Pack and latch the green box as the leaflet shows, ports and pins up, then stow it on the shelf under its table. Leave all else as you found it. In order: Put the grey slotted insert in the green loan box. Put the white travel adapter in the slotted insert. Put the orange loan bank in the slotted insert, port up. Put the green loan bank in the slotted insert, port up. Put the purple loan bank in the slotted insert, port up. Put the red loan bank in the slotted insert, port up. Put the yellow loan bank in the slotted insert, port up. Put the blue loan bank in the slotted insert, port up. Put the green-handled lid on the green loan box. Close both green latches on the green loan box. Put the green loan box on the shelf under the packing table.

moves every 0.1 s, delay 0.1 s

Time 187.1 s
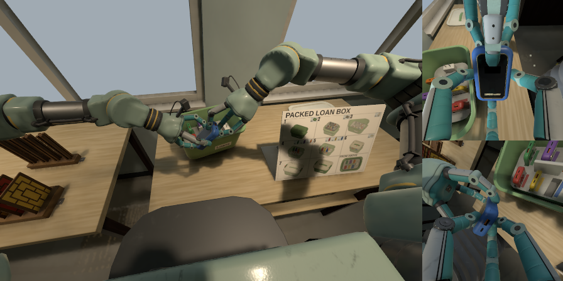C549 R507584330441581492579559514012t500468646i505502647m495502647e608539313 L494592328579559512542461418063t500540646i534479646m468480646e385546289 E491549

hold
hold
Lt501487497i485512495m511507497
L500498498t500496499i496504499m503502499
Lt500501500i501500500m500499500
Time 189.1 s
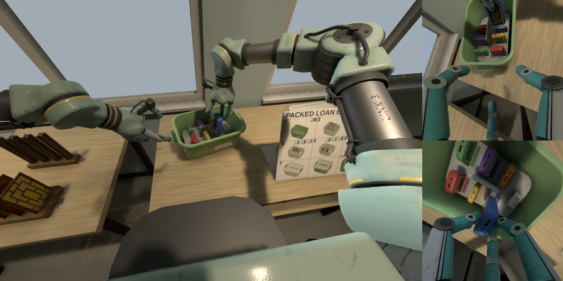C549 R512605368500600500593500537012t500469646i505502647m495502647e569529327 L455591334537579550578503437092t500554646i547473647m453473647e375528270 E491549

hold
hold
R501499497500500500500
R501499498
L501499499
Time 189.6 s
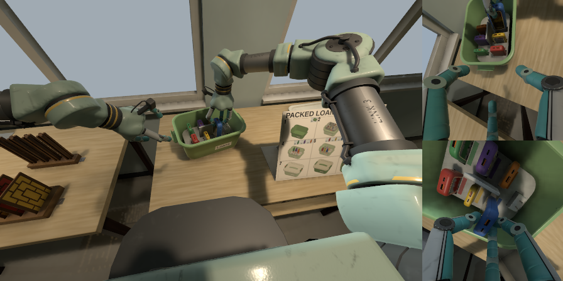C549 R512610368500600500593500537012t500469646i505502647m495502647e569533328 L455591335536579550578504437092t500554646i547473647m453473647e375527271 E491549

hold
R501498499
R502498499 L501499499
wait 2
R503502502500500499500
R504506504500499498500
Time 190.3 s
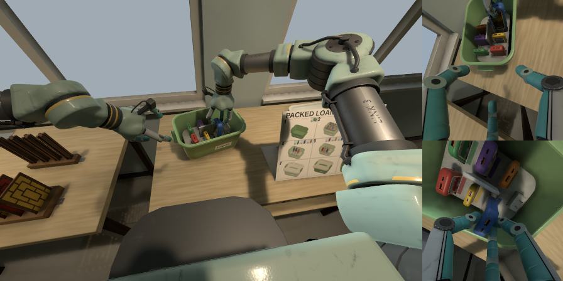C549 R512610368500600500593500537012t500469646i505502647m495502647e569533328 L455591335536579550578504437092t500554646i547473647m453473647e375527271 E491549

R504510504499499497500
R503512503
R501513501
R501515500
R501518499
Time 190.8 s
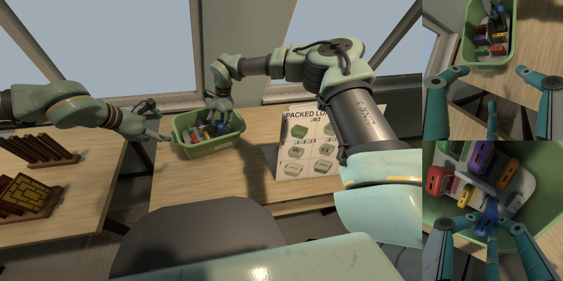C549 R513614370503600499593498538012t500469646i505502647m495502647e567536329 L455591335536579550578504437092t500554646i547473647m453473647e375527271 E491549

R501521499
R501523499
R501524499
R501517498
hold
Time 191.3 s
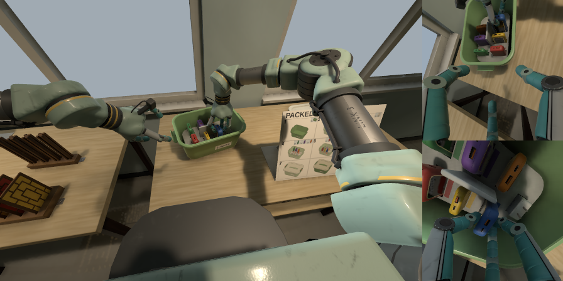C549 R513622370503600499593498538012t500469646i505502647m495502647e566541330 L455591335536579550578504437092t500554646i547473647m453473647e375527271 E491549

hold
hold
hold
Rt500509497i480489484m521488483
Rt500488500i504503500m496503500
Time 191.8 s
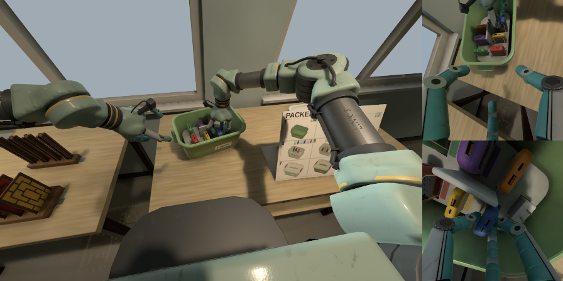C549 R513625370503600499593498538012t500469646i505502647m495502647e566543330 L455591335536579550578504437092t500554646i547473647m453473647e375527271 E491549

Rt500484499
Rt500485498i503503500
Rt500497500
Rt500506501
Rt500509501
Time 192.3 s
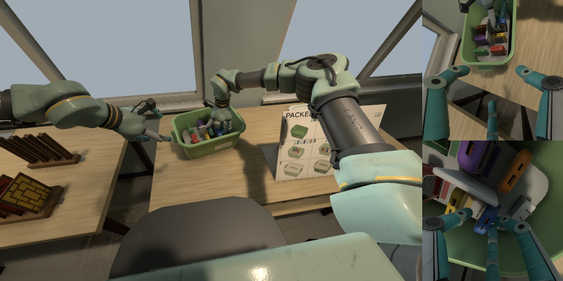C549 R513625370503600499593498538028t500454645i509505646m492505647e566543330 L455591335536579550578504437092t500554646i547473647m453473647e375527271 E491549

Rt500506501
hold
hold
Rt500501500
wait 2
R501485499
R502469499
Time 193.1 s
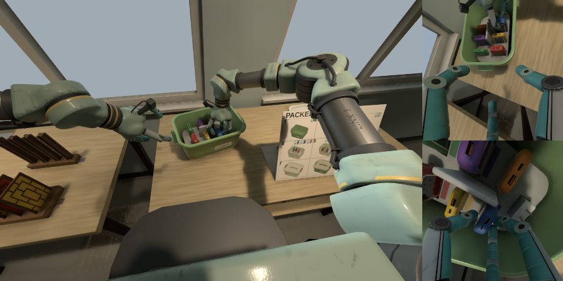C549 R513625370503600499593498538023t500462646i509505646m491505647e566543330 L455591335536579550578504437092t500554646i547473647m453473647e375527271 E491549

R503450499501502501500
R506439496502505501500
R518436491506517504500t500499500
R533440485511529506500
R546447480514541510500
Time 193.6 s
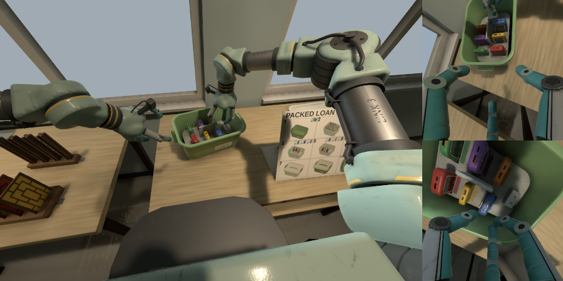C549 R516606369501600503596499529023t500461646i509505646m491505647e570532327 L455591335536579550578503437092t500554646i547473647m453473647e375527271 E491549

R554452476515548514500
R557455475515551518500
R558457474514552520500
R558458474513551523500
R557458474511551526500
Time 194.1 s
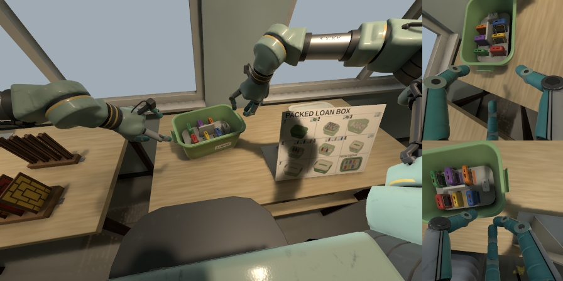C549 R536588361490596526593519468023t500461646i509505646m491505647e600524313 L455591335536579550578504437092t500554646i547473647m453473647e374527271 E491549

R557458474510550528500
R557459474509549531500
R558459475508547533500
R555461476507543533500
R540471482504531525500
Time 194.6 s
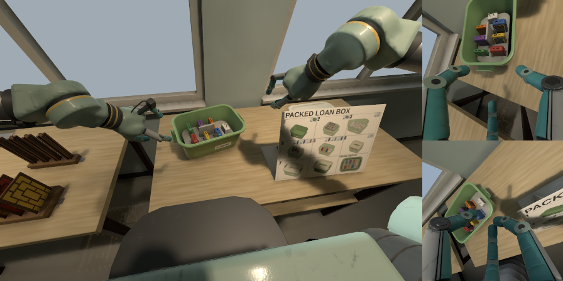C549 R558572353478584549540554426023t500461646i509505646m491505647e628532290 L455591335536579550578504437092t500554646i547473647m453473647e374527271 E491549

R523483489502518515500
hold
hold
R499498499
hold
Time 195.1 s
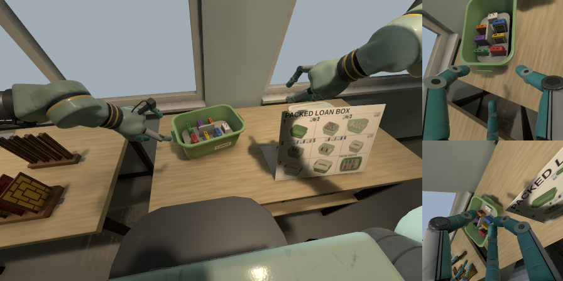C549 R566566350475579557514561422023t500461646i509505646m491505647e637539278 L455591335536579550578504437092t500554646i547473647m453473647e374527271 E491549

hold
Rt500493502i509505504m491505503
Rt500484504i528517508m472516507
Rt500467502i541524505m455526504
Rt500467499i548528497m456525499
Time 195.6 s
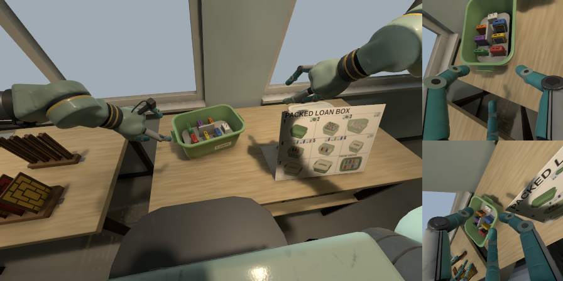C549 R566566350475579557514561422058t500449650i526515653m474515652e637539278 L455591335536579550578504437092t500554646i547473647m453473647e374527271 E491549

Ri537521493m468519495
Rt500490498i523513494m478513494
Rt500495498
Rt500496498i504503498
Rt500497499
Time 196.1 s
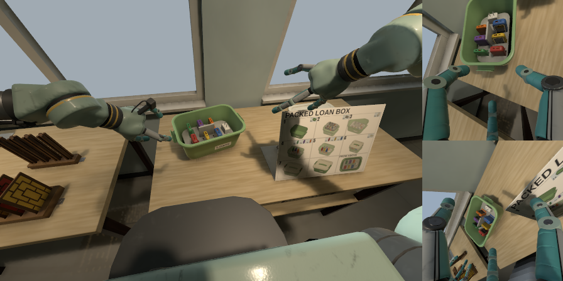C549 R566566350475579556514561422142t500419647i570540647m431540648e637539278 L455591335536579550578504437092t500554646i547473647m453473647e374527271 E491549

hold
Rt500501501 B499497503
B496491507
B493483513
Rt500501500 B490476518
